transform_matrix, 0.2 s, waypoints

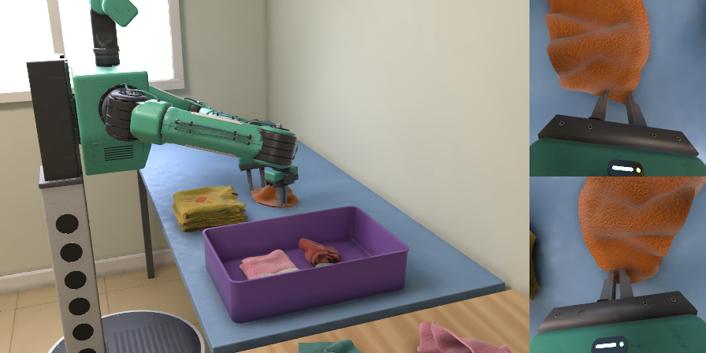R 565 -110 16, 1 0 -100, 92 40 1, 8. L 533 61 20, 8 -1 -100, -99 14 -8, 32. Base. Camera -58 -1732 740, 31 89 -34, 94 -33 -2
right matrix: -0.398 0.917 0.006 0.565 0.917 0.398 -0.001 -0.110 -0.003 0.005 -1.000 0.016; gripper: 0.008
left matrix: -0.144 -0.986 0.082 0.533 -0.990 0.144 -0.005 0.061 -0.007 -0.082 -0.997 0.020; gripper: 0.032
base: 0.000 0.000 0.000

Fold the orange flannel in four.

right matrix: -0.398 0.918 0.005 0.564 0.918 0.398 -0.001 -0.110 -0.003 0.005 -1.000 0.012; gripper: 0.007
left matrix: -0.144 -0.986 0.082 0.534 -0.990 0.144 -0.005 0.061 -0.007 -0.082 -0.997 0.016
